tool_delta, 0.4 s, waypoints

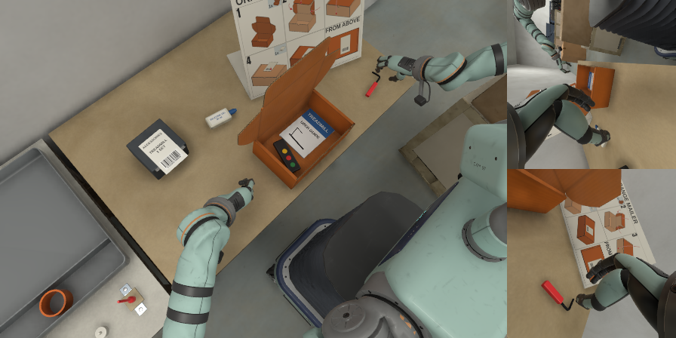R 436 759 586, 4 94 33, -79 -17 58, 32, tips 13 17 104, 18 62 106, 4 61 105. L -16 706 196, -26 85 46, -87 0 -49, 49, tips 13 -8 104, 17 -70 105, 4 -70 105. Base. Camera 858, 5 94 34, 100 -5 0

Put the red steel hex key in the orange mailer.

R505495559500500500499t500500500i500499499m500500500 L500500500t500500500i500500500m500500500 B500500500
